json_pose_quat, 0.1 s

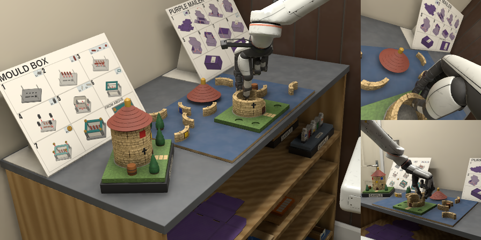R 540 -133 74, 5 -4 -100, 53 -85 6, 5, tips 21 51 176, 34 77 178, 9 78 178, -14 61 80, -31 60 72. Base. Camera 31 1316 708, 41 -80 -43, -90 -43 -6
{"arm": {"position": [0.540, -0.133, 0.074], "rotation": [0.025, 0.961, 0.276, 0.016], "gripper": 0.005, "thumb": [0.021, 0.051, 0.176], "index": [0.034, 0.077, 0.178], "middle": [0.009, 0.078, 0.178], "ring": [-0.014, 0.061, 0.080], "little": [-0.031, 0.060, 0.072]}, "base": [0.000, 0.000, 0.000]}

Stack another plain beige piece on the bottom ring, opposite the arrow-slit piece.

{"arm": {"position": [0.540, -0.134, 0.071], "gripper": 0.000, "thumb": [0.021, 0.055, 0.175], "index": [0.034, 0.074, 0.177], "middle": [0.009, 0.076, 0.177], "ring": [-0.015, 0.061, 0.080], "little": [-0.030, 0.059, 0.072]}}
